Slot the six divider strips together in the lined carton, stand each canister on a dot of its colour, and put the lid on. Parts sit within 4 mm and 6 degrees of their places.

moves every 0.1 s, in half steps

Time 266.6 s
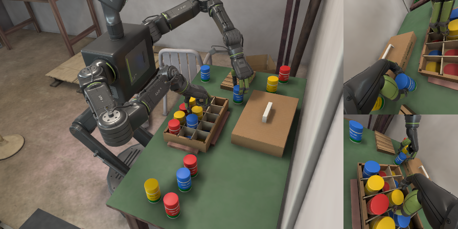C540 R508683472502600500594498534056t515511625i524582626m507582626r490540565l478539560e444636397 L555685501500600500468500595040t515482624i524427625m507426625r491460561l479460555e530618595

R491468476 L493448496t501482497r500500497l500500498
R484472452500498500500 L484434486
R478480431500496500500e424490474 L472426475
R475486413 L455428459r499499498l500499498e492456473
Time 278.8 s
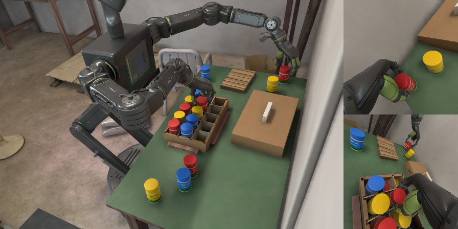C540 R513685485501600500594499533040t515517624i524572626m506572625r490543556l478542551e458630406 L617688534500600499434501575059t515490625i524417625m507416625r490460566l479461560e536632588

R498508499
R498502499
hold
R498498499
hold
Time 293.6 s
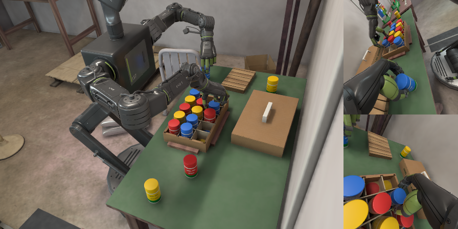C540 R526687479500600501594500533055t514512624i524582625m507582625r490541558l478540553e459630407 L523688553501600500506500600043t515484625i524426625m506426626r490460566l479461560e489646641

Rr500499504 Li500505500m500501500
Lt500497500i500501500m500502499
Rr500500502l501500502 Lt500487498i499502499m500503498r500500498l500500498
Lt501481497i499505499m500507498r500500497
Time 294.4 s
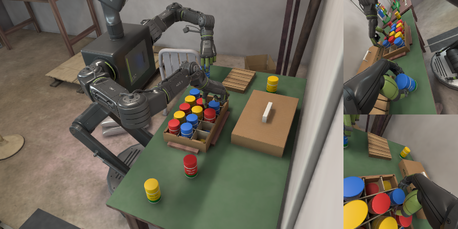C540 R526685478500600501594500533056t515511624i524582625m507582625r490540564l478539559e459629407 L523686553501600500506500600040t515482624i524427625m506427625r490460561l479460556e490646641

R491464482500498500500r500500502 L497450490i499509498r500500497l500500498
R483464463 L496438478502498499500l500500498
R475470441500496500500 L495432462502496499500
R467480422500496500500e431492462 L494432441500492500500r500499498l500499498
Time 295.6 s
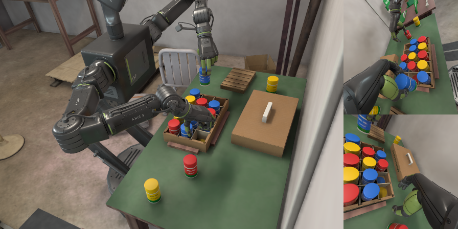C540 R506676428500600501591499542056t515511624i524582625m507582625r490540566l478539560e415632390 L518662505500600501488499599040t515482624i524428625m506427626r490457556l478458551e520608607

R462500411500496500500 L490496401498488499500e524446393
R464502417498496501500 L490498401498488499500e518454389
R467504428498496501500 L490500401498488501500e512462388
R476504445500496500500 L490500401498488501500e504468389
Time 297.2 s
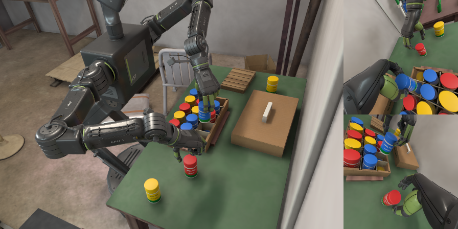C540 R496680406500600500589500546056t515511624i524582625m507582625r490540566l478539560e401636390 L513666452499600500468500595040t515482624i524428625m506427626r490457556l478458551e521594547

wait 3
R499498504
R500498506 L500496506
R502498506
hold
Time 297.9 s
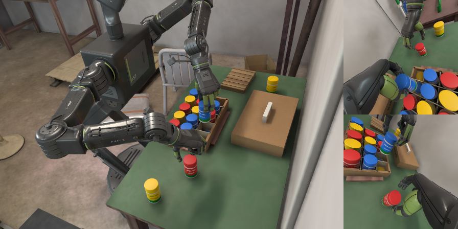C540 R497680406500600500589500546056t515511624i524582625m507582625r490540566l478539560e402636390 L513666452499600500468500595040t515482624i524428625m506427626r490457556l478458551e521594548

hold
R499496502
R499498502t500499500i500502500m500502500
R499508504 L498500501499498498500
R501518504 L498506501499498496500
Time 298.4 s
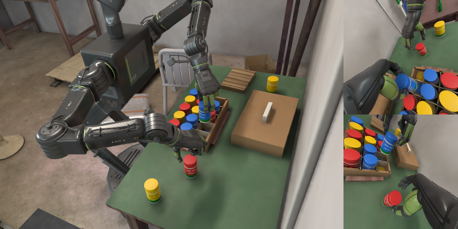C540 R497682406500600500589500546058t515511624i524583625m507584625r490540566l478539560e402636390 L513666452500600500467500594040t515482624i524428625m506427626r490457556l478458551e521594547

R501526502 L498520501499500496500
R501528502 L499534502
R499520502 L499546504e513528486
R499512502 L499550504e521540488
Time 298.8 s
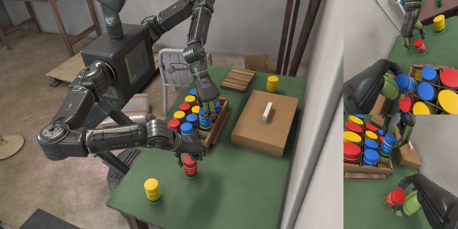C540 R497687406500600500589500546058t515511624i524584625m507584625r490540566l478539560e402638390 L513674452502600499467501595040t515482624i524428625m506427626r490457556l478458551e522597545

R499506502 L499550504e520540488
L499544502e518538489
L497538503e518540491
L499526502e515532494
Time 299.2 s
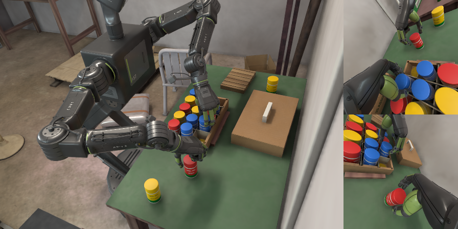C540 R497688406500600500589500546058t515511624i524584625m507584625r490540566l478539560e402638390 L513685452501600499467501594040t515482624i524428625m506427626r490457556l478458551e527606543

L499516502e507520496
L499508502
L499502502
hold
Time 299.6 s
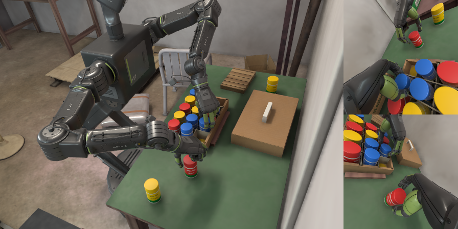C540 R497688406500600500589500546058t515511624i524584625m507584625r490540566l478539560e402638390 L513687452502600499467501594040t515482624i524428625m506427626r490457556l478458551e528609543

hold
Rt500506500i500495500m500495500 Lt501486498i499506499m500507498
Lt500495500i500502500m500502500
Ri500495500m500495500 Lt500501500i500499500m500499500
Rt500504500i500495500m500495500 Lt500503500i500497500m500497500
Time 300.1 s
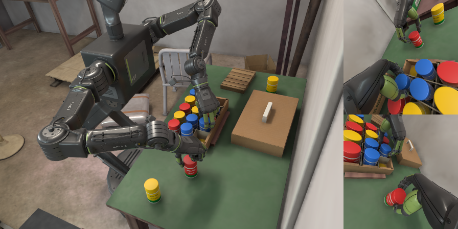C540 R497688406500600500589500546048t515516624i524579625m507579625r490540566l478539560e402638390 L513687452502600499467501594043t515484625i524426626m506426626r490457556l478458551e528609543

Rt500504500i500495500m500495500 L499500502t500505500i500495500m500495500
Ri500495500m500495500 Lt500507500i500491500m500490500r500502504l500501504
Rt500498500i500494500m500495500 Lt500504500i500493500m500493500l500501503
Rt501502500i499498500m500499500 Lt500501500i500496500r500502507l501502506
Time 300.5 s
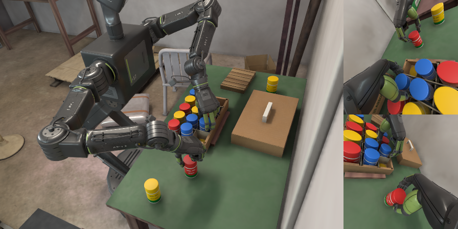C540 R497688406500600500589500546043t514515624i524573626m507574625r490540566l478539560e402638390 L513687452502600499467501594057t515490625i524418626m506417626r490459559l478459554e528609543

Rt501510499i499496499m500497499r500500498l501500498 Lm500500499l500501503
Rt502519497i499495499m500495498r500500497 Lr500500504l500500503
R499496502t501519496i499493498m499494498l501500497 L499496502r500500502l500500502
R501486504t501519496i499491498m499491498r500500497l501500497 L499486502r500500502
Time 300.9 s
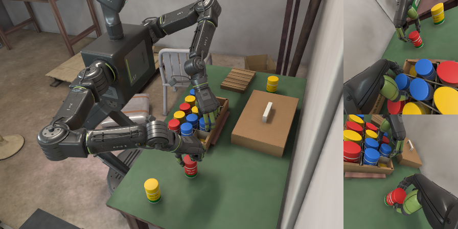C540 R497688406500600500589500546041t515519624i524574625m506574625r490540564l479539558e402638390 L513687452502600499467501594056t515489625i524418626m506418625r490459564l478460557e528609543

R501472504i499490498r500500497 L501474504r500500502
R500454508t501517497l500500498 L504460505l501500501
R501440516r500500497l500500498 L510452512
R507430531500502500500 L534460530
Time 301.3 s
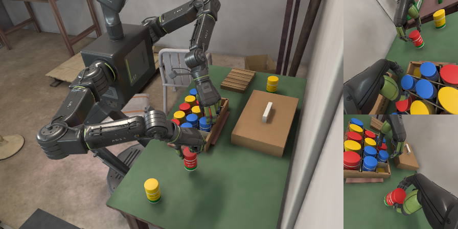C540 R497678408500600500589500546040t515519624i524574625m506574625r490540560l479539554e402636390 L515678454502600499467501595056t515489625i524418626m506418625r490459566l479460559e527605546

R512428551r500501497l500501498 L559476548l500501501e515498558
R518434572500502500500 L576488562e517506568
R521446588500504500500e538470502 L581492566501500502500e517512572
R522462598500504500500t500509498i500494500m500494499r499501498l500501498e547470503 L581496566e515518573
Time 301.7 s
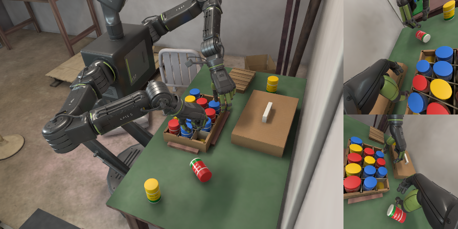C540 R502665424500600500590500543015t516535621i523564624m506566623r490541558l479540553e409631390 L532676466501600499467501595056t515489625i524418626m506418625r490459566l479461560e531606561

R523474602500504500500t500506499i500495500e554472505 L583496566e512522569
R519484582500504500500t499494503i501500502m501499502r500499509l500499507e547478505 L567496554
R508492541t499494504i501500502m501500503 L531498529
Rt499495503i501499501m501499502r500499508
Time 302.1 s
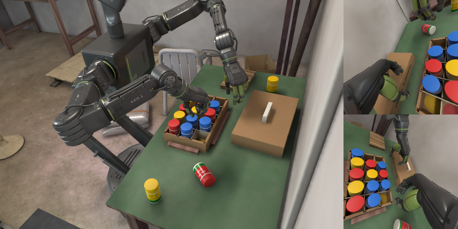C540 R505662438500600500591500541015t515533624i524562626m506563625r490540565l479539558e418626391 L544676475501600499467501595056t515489625i524418626m506418625r490459566l479461560e532610573

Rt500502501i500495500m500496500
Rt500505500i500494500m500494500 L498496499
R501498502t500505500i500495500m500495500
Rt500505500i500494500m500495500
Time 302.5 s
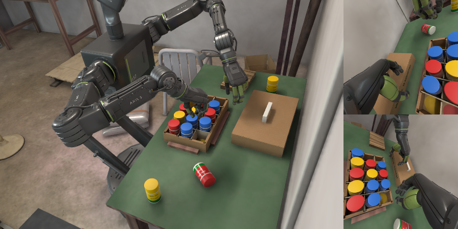C540 R505662438500600500591500542005t515537624i524556626m507557625r490540566l478539559e418626391 L543676475501600500467501595056t515489625i524418626m506418625r490459566l479461560e532610572

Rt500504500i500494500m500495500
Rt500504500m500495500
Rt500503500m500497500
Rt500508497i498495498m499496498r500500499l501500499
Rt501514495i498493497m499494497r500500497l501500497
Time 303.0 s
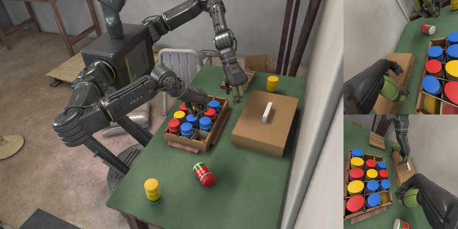C540 R505663438500600500591500542000t515542624i524550625m506552625r490540566l479539559e418626391 L543676475501600500467501595056t515489625i524418626m506418625r490459566l479461560e532610572

Rt502517493i497491496m499492496
Rt501506498i499496499m500497499r500500497
Rt501502500i499498500m500499500r500500497l500500498
R500498500t501501500i500499500m500501500
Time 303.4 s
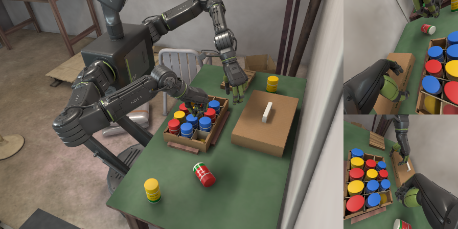C540 R505663438500600500591500542000t515543624i524551626m506551625r490540562l479539556e418626391 L543676475501600500467501595056t515489625i524418626m506418625r490459566l479461560e532610572

R500502492504500501500t500491501i502512502m501511501r500501500l501500500
R502508479509500504500t500475501i502524501m501521501r500500502l500500502
R504516463512500507500t501471501i500531500m500531501l500500503
R505520453517498508500t500473500i500525498m500524500r500500502l500500503
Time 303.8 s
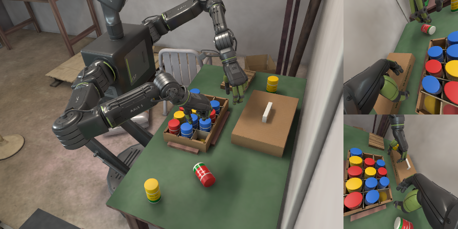C540 R506665432496600508591500542041t515519626i525575627m507576626r490540563l479539558e417629391 L543675475501600500467501595056t515489625i524418626m506418625r490459566l479461560e532610572

R508526440522498510500t500485499i499516498m500515499r500500502
R511532428526500511500r500500502
R510538420529500513500r500500502l500500501
R511540416531498514500
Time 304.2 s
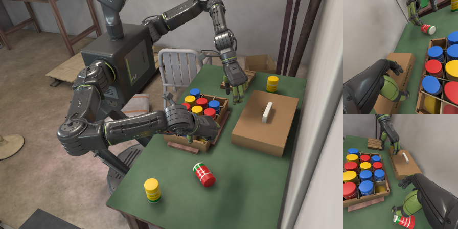C540 R508673416487595528591500542062t515509625i524585626m507585625r490540566l479539559e418635390 L543676475501600500467501595056t515489625i524418626m506418625r490459566l479461560e532610572

R513542413531498514500
R513542415529498515500e560524508
R510538426525500514500e570518513
R508534440520500511500
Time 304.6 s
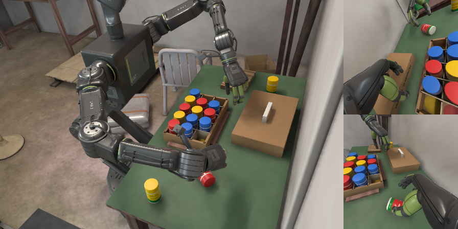C540 R510681400478586546590500543062t515508625i524586626m507585625r490540566l479539560e430640392 L543676475501600500467501595056t515489625i524418626m506418625r490459566l479461560e532610572

R504530457514500506500
R503524474509500504500
R501516487
R499508498
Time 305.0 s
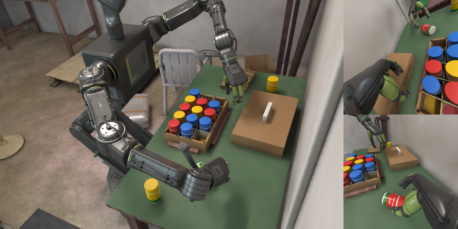C540 R511687394475581553590499544062t515508625i524586626m507585625r490540566l479539560e440644395 L543675475501600500467501595056t515489625i524418626m506418625r490459566l479461560e532610573

R499502502
R499500502
hold
R499498502
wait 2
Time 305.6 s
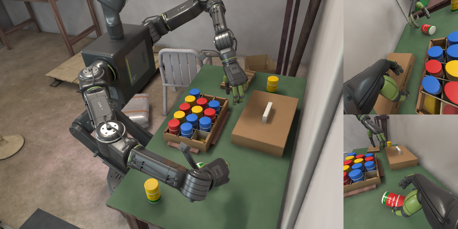C540 R511688394475581553590499544062t515508625i524586626m507585625r490540566l479539560e440645395 L543676475501600500467501595056t515489625i524418626m506418625r490459566l479461560e532610573

R499510502501500502500
R499524502
R499534502
R499534502
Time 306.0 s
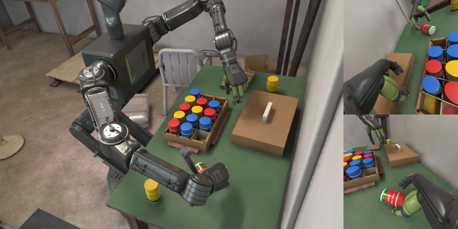C540 R511692393474581553590500544062t515508625i524586626m507585625r490540566l479539560e441647396 L543676475501600500467501595056t515489625i524418626m506418625r490459566l479461560e532610573

R499530502
R499524502
R499516502
R499506502
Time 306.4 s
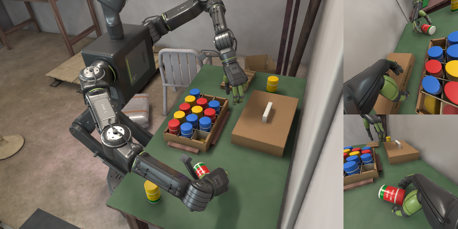C540 R511699393474580553590500544062t515508625i524586626m507585625r490540566l479539560e442650397 L543676475501600500467501595056t515489625i524418626m506418625r490459566l479461560e532610573

R499500502
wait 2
R499498504t500505500i500496500m500495500
hold
Rt500505500i500496500m500495500
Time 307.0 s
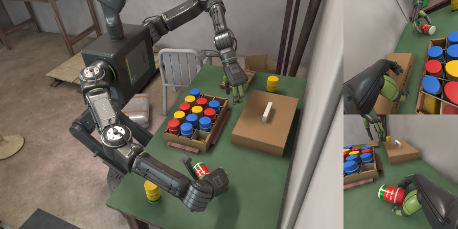C540 R511699393474581553590500544056t515512625i524583626m507582625r490540566l479539560e443650397 L543675475501600500467501595056t515489625i524418626m506418625r490459566l479461560e532610573

Rt500504500i500495500m500495500
Rt500504500i500495500m500495500
Rt500504500i500495500m500495500
Rt500504500i500494500m500495500
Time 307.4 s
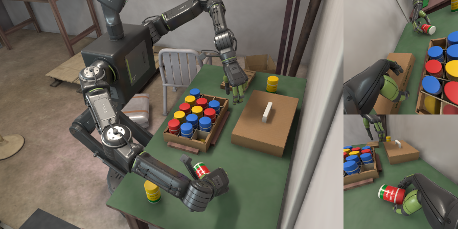C540 R511699393474581553590500544046t515516625i524577626m507577625r490540566l479539560e443650397 L543676475501600500467501595056t515489625i524418626m506418625r490459566l479461560e532610573

Rt500504500i500494500m500495500
Rt500499500i500494500m499500500
Rt500504499i499498499m500499499
Rt501510499i499497499m500497499r500500498l500500498
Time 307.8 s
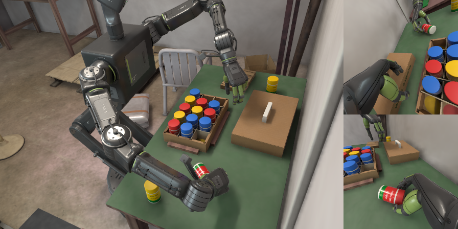C540 R511699393474581553590500544044t515515625i524573626m506575625r490540566l479539560e443650397 L543676475501600500467501595056t515489625i524418626m506418625r490459566l479461560e532610573

Rt501516497i499495498m500494498r500500497
R499494502t501514498l501500497
R499486502t501514498i499492499m500493499r500500497
R499474502498502501500t501513498r500500497l501501498
